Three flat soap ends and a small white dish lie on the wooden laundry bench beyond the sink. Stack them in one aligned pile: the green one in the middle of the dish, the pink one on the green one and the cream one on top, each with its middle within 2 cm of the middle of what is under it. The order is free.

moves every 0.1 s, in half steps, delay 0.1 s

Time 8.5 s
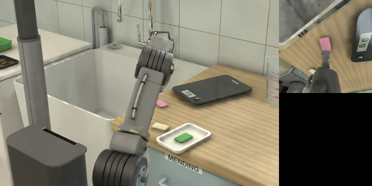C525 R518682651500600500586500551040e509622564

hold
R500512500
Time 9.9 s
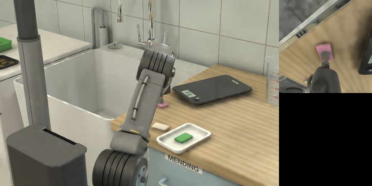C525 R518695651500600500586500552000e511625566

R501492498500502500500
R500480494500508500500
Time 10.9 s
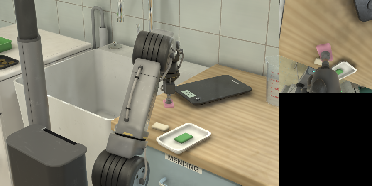C525 R524682624500600500600500506000e509604545

R523496406500538500500
R522498408497538501500
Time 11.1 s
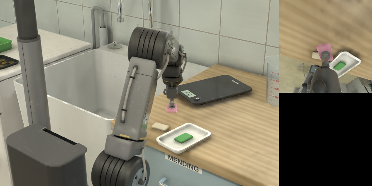C525 R527682613500600501600500491000e506599537

R520500407497538501500
R521502410498538499500
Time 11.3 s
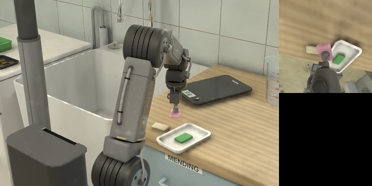C525 R529682603500600500597500477000e504595530

R519502417500538500500
R516502429500536500500
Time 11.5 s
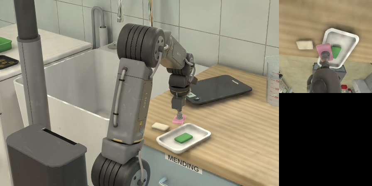C525 R531682593500600500593500463000e501592524

R512502449498532499500
R506502470500524500500
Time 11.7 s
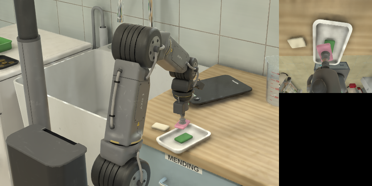C525 R533682586500600500587500450000e498591519

R504502489500512500500
hold
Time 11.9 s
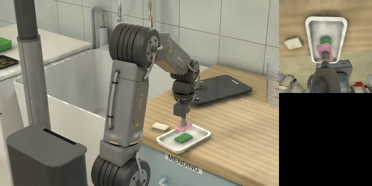C525 R533683584500600500583500444000e497590517

hold
hold
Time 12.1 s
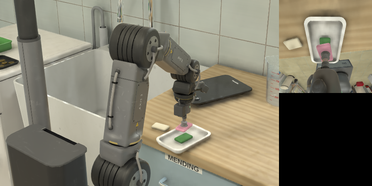C525 R534683583500600500582500443000e497590517

R500512500500512500500
R500524500500526500500
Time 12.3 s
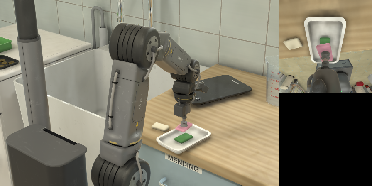C525 R534683584500600500582500442000e497590517

R499530502500530500500
R497532501500526500500
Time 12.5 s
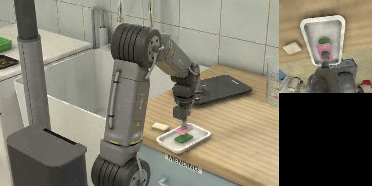C525 R534686584500600500575500433000e498590518

R498526499500516500500
R500516500
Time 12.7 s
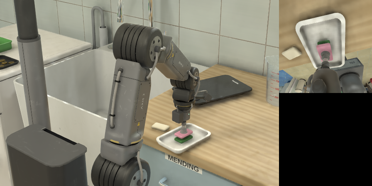C525 R533689584500600500568500427000e499591520

R500510500
R500506500500500500530
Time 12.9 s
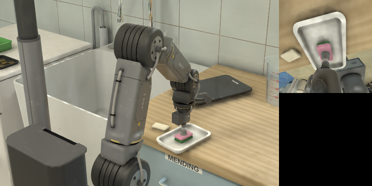C525 R533691584500600500567500426000e500591520

hold
hold
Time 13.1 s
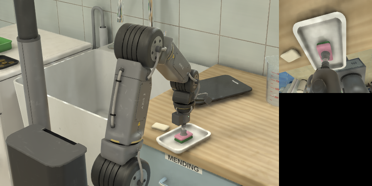C525 R533691584500600500567500426000e500591521

hold
R500504500
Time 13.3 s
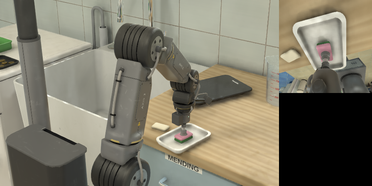C525 R533691584500600500567500426040e500591521

hold
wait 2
R500496500500502500500
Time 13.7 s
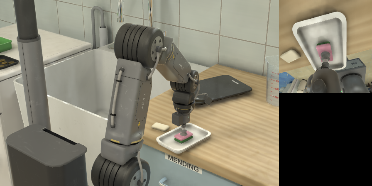C525 R533691584500600500567500426040e500591521

R500486500500506500500
R496474505500518500500
